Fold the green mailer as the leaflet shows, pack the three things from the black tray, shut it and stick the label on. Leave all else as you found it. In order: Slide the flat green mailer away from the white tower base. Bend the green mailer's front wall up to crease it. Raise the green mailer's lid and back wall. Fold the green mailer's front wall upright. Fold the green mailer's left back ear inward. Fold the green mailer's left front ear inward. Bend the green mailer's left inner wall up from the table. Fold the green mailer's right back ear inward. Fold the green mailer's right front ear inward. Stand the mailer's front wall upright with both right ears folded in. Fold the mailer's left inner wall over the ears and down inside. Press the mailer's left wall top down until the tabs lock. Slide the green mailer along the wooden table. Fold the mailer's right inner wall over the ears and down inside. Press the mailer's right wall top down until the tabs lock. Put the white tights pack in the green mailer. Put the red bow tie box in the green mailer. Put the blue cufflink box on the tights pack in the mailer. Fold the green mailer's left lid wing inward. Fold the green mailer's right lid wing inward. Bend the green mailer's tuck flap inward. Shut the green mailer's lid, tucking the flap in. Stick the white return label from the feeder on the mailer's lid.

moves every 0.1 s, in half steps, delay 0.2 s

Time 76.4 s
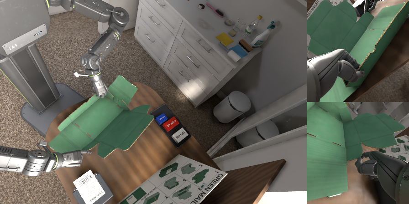C559 R458716290510599504595489531000t528565579i523594601m505534553r492532550l481531546e367640288 L470709369493599509441489580000t516473604i517463604m504465600r490462603l476460592e486652455

R466468555498514500500e487430492
R475470559500522502500e501426496
R483476560502524500500i501500500e500452498 Le498506498
R490482555504526501500
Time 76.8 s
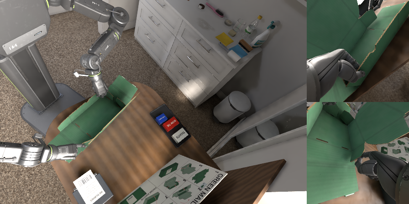C559 R452713297510599502596490527000t528565579i524591602m505534553r492532550l481531546e363631286 L470709370493599509441489580000t516473604i517463604m504465600r490462603l476460592e486652455

R497486552502528498500
R503486551500536498500
R512486559500544498500i501501499
R521488563500550498500
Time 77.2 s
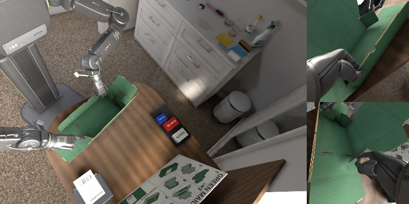C559 R450711306509600502599490513000t528565579i525591603m505534553r492532550l481531546e360633286 L470709370493599508441489580000t516473604i517463604m504465600r490462603l476460592e486652455

R531490566500552498500i501502499
R540496564498552498500
R548504561498550498500e585546525
R555512554500548498500e594546533
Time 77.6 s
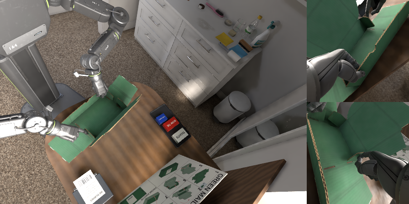C559 R453709316509600499599490487000t528565579i525591602m505534553r492532550l481531546e364642288 L470709370493599508441489580000t516473604i517463604m504465600r490462603l476460592e486652455

R561520547500548498500i500502499e597542537
R561528535500544500500
R561534525500540500500
R544528514i500501500
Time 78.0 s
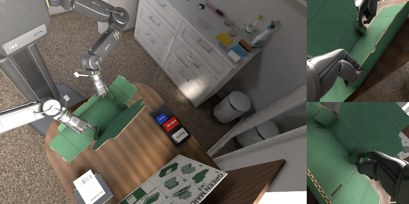C559 R462711324510599496591490461000t528565579i524592602m505534553r492532550l481531546e379649293 L470709370493599508441489580000t516473604i517463604m504465600r490462603l476460592e486652455

R525518506500514500500
R510508502
R502502500
R486492500500494500500
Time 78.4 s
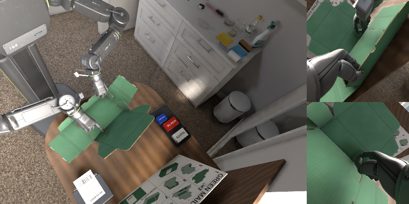C559 R469715326509599495585490448000t528565579i524593601m505534553r492532550l481531546e386653297 L470709370493599508441489580000t516473604i517463604m504465600r490462603l476460592e486652455

R470480497500486500500i501500500
R458474486500476500500i501499501
R453472478500470500500
R450476471500470500500
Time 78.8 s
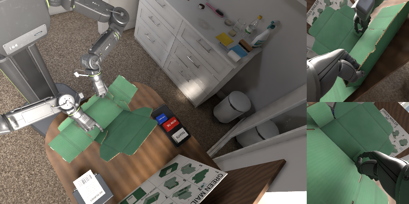C559 R467714326509599495586490450000t528565579i524593601m505534553r492532550l481531546e384652296 L470709370493599508441489580000t516473604i517463604m504465600r490462603l476460592e486652455

R451478469500474500500
R452482463i499500500e435466474
R456486460
R463474459
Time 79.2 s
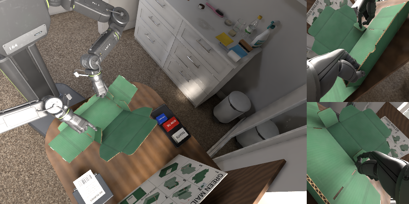C559 R459709322510599496593489465000t528565579i525592602m505534553r492532550l481531546e371646290 L470709370493599508441489580000t516473604i517463604m504465600r490462603l476460592e486652455

R468458460
R473426469500498500500
R473402479500494500500
R453412492500482502500
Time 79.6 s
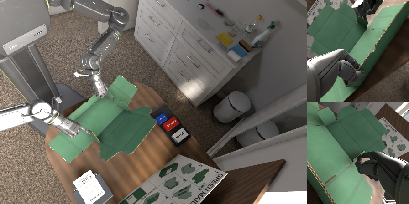C559 R452704316510599497594489467000t528565579i524593602m505534553r492532550l481531546e362641287 L470709370493599508441489580000t516473604i517463604m504465600r490462603l476460592e486652455

R427442501500468502500
R403478507500458502500
R393504510500452500500
R391516509502452500500
